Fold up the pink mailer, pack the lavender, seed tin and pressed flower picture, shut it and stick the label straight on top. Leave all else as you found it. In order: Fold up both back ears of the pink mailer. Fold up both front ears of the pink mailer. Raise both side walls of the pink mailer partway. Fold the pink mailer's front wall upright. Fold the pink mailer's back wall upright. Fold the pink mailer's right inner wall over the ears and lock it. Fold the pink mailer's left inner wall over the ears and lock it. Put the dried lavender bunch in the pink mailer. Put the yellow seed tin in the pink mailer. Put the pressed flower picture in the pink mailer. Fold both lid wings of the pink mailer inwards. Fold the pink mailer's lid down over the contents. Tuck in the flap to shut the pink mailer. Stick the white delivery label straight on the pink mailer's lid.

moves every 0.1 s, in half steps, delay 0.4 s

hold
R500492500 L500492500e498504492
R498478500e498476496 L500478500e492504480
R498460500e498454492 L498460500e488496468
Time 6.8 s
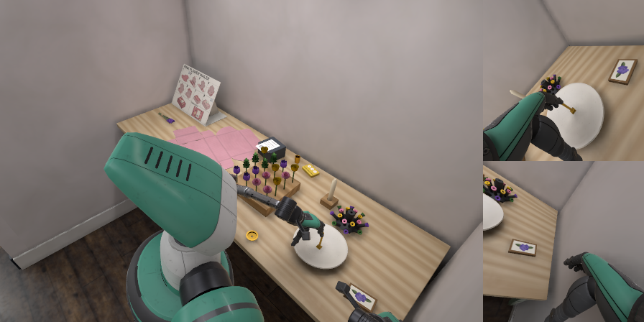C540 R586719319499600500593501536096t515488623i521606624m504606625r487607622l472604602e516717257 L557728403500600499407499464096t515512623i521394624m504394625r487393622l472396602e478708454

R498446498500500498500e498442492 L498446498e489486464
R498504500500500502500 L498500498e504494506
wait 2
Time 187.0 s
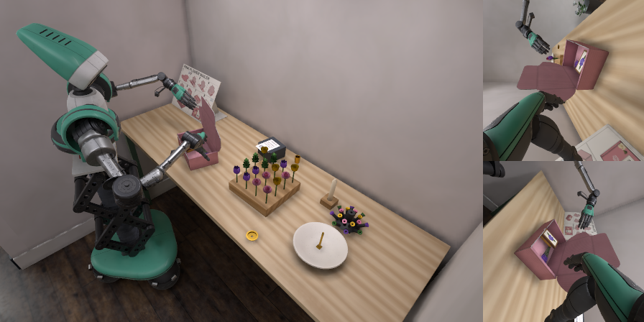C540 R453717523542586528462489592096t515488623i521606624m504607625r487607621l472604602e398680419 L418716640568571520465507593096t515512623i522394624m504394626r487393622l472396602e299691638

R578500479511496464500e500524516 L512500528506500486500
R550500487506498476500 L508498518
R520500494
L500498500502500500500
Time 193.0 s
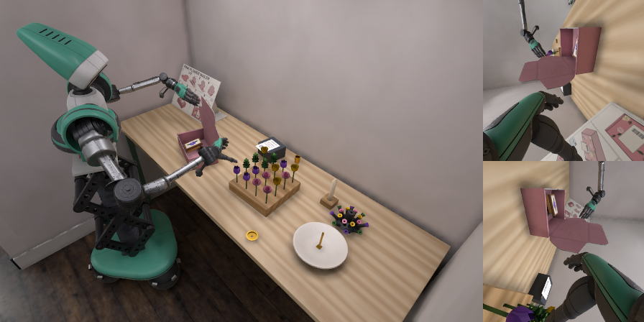C540 R482716515571558540454495589096t515488623i521606624m504607625r487607621l472604602e396686422 L423715650578557524467505594096t515512623i521394624m504394626r487393622l472396602e302695635

R484500532 L512500466
R472500522 L499498464
R460500509 L481498464
R450498501 L466496466
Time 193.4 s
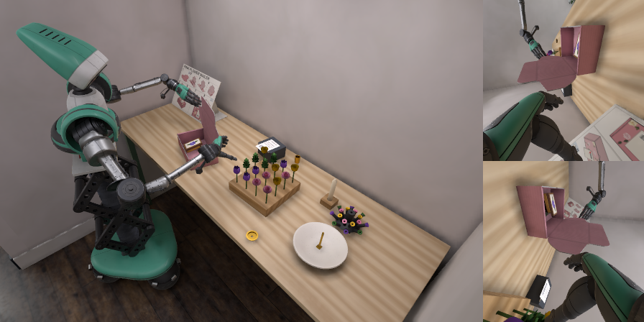C540 R481716520571558540454495589096t515488623i521606624m504607625r487607621l472604602e398688424 L427715647578557524467505594096t515512623i521394624m504394626r487393622l472396602e304696635

R444500503500498500500 L465500457e456486501
R444500509m501509498 L471500454m500491497
R448502517m501513497 L479500448m500488497
R454502521m502511497 L487502448m501489497
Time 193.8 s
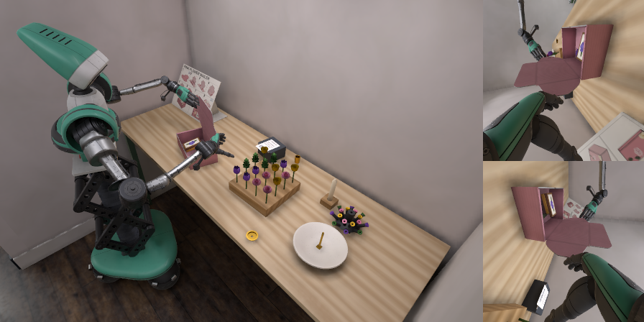C540 R478716525572557540454496589096t515488623i521606624m504604626r487607621l472604602e398688424 L428715641578557525467504594096t515512623i521394624m504395626r487393622l472396602e303696634

R458502527m501508498 L495502448m500492498
R462502531 L499500448500500500500m500494498
R467500538 L505498450
R473500540m500501500 L509498454m500498499
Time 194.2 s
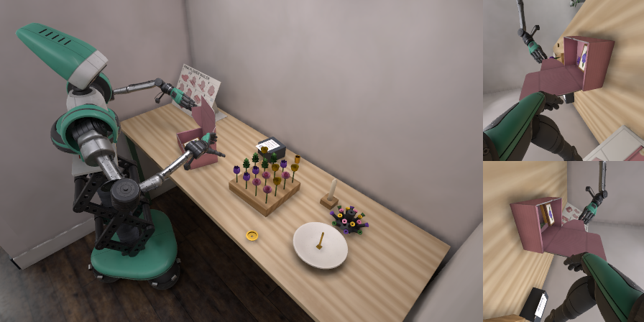C540 R466715526571557541454495588096t515488623i521606624m504604626r487607621l472604602e395685419 L420715632578557524467505594096t515513623i521394624m504396626r487393622l472396602e295694634

R482500528 L508498470m500498500
Rm499500500 Lm500499500
R498498500
Rm500500499 Lm499500500
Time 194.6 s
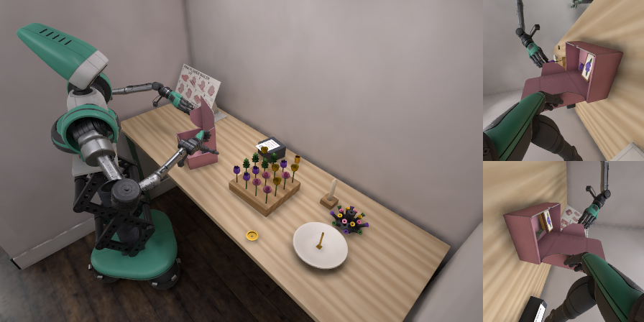C540 R459716531571557540454495589096t515488623i521606624m504610624r487607621l472604602e395686420 L419715623578557524467505594096t515512623i521394624m504391624r487393622l472396602e293694634

Rm501500500
Rm500501500 Lm500500501
Rm500501500
hold
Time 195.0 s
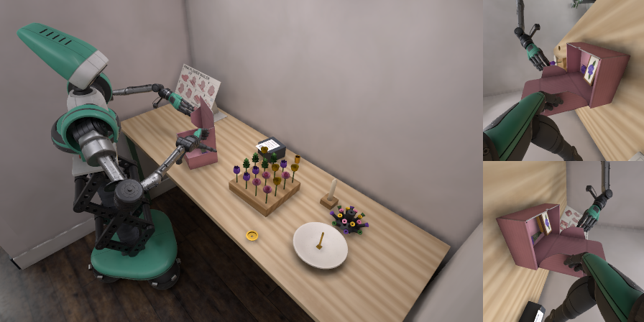C540 R456716536571557540454495589096t515488623i521606624m504608625r487607621l472604602e396688422 L421715618578557524467505594096t516513623i522394624m504391625r487393622l472396602e294694634

Lm499500500
Rm500501500
Lm500500499
Rm500501500 Lm500500499
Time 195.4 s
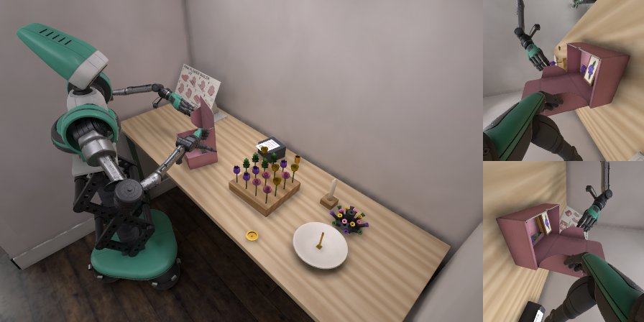C540 R456715536571557540454495589096t515488623i521606624m504607625r487607621l472604602e396688422 L421715618578557524467505594096t516513623i522394624m504392625r487393622l472396602e294694634

hold
hold
hold
hold
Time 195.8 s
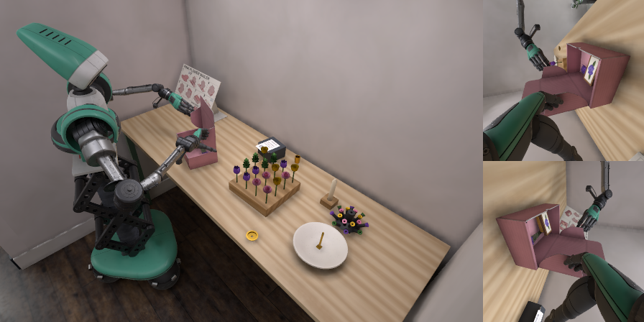C540 R456715536571557540454495589096t515488623i521606624m504606625r487607621l472604602e396688422 L421715618578557524467505594096t515513623i521394624m504393626r487393622l472396602e294694634

R525500464t500508501i500491501m500497500r500495500l500497502 L483500540t500492502i499508501m500505500r500504500l500502501
R547500431500498502500t500514501i500485501m500491500r500490500l501493504 L469502580500498500500t500487502i499513501m500510500r500510500l500506503
R553498425500502508500t500515501i500484501m500488500r500487500l501491504 L465500598496496504500t500486501i500515500m500513500r500512500l500508504
R543496445502504518500t500513500i500486500m500488500r500487500l501491504 L473498588492496508500i500512500m500513500r500512500
R530494472500508528500t500513500i500487500m500488500r500487500l500493503 L489496560484492514500i500512500m500512500r500512500l500504502
R518492492500512534500t500507500i500494500m500488500r500487500l500491502 L502494532478488520500i500506500m500512500r500512500l500507503
R510494506499512536500t500507500i500496500m500488500r500495500l500492501 L510492510474488524500t499513498i500505500m500505500r500511500l500512503
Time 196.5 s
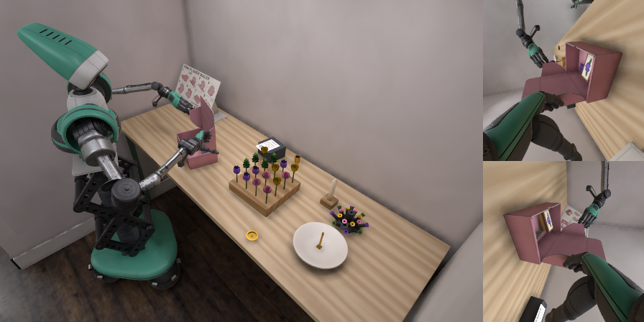C540 R461716529571558541453495588090t515495624i521597625m504603625r487602621l472601604e394683418 L418715626578557524467505594091t515507624i521402625m504399625r487398622l472398604e291692634

R508494508499512536500t500511499i499495500m500499500r500495500l500492500 L510492502472488524500i500503500m500505500r500505500
R504492510501512536500t500501500i500498500m500499500r500498500l500499500 L510494498472488524500t500495500i500502500m500499500r500503500l500508500
R504492510502512534500t500503500i500497500m500498500l500497500e522500520 L512494496472488524500t500484500i500503500m500501500
R504494512500512534500t500497500i500501500r500499500 L512494494472488524500t500497499i500501500m500503500
